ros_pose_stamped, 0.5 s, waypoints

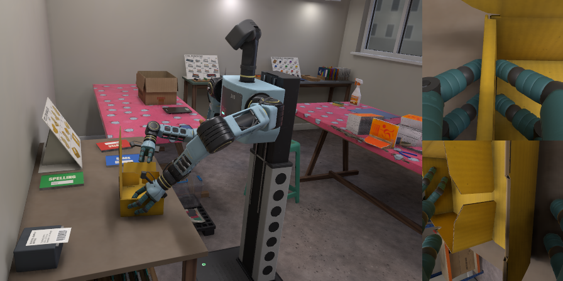R 443 -182 66, 33 77 -55, -7 -56 -82, 102, tips 18 -59 131, 19 59 131, -19 59 131, -19 -59 131. L 535 115 40, 76 -8 -65, -11 -99 -1, 3, tips 19 7 129, 19 -12 131, -19 -11 131, -19 7 129. Base. Camera 703 1252 729, -36 -87 -34, -93 36 6
right_pose: {position: {x: 0.4429, y: -0.1825, z: 0.0655}, orientation: {x: -0.874, y: 0.107, z: -0.133, w: 0.455}}
right_gripper: {position: 0.1020}
right_thumb: {thumb_x: 0.0183, thumb_y: -0.0590, thumb_z: 0.1313}
right_index: {index_x: 0.0186, index_y: 0.0592, index_z: 0.1312}
right_middle: {middle_x: -0.0186, middle_y: 0.0592, middle_z: 0.1314}
right_ring: {ring_x: -0.0186, ring_y: -0.0593, ring_z: 0.1312}
left_pose: {position: {x: 0.5351, y: 0.1146, z: 0.0399}, orientation: {x: 0.906, y: -0.053, z: 0.419, w: 0.021}}
left_gripper: {position: 0.0027}
left_thumb: {thumb_x: 0.0188, thumb_y: 0.0073, thumb_z: 0.1295}
left_index: {index_x: 0.0186, index_y: -0.0116, index_z: 0.1309}
left_middle: {middle_x: -0.0186, middle_y: -0.0112, middle_z: 0.1306}
left_ring: {ring_x: -0.0186, ring_y: 0.0075, ring_z: 0.1293}
base: {forward: 0.0000, left: 0.0000, turn_left: 0.000}

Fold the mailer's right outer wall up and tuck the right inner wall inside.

right_pose: {position: {x: 0.4629, y: -0.1765, z: 0.0634}, orientation: {x: -0.870, y: 0.120, z: -0.137, w: 0.458}}
right_gripper: {position: 0.1019}
right_index: {index_x: 0.0186, index_y: 0.0592, index_z: 0.1313}
right_ring: {ring_x: -0.0186, ring_y: -0.0593, ring_z: 0.1313}
left_pose: {position: {x: 0.5367, y: 0.1176, z: 0.0348}, orientation: {x: 0.895, y: -0.046, z: 0.443, w: 0.036}}
left_gripper: {position: 0.0000}
left_thumb: {thumb_x: 0.0188, thumb_y: -0.0158, thumb_z: 0.1151}
left_index: {index_x: 0.0186, index_y: 0.0267, index_z: 0.1032}
left_middle: {middle_x: -0.0186, middle_y: 0.0255, middle_z: 0.1038}
left_ring: {ring_x: -0.0186, ring_y: -0.0258, ring_z: 0.1048}
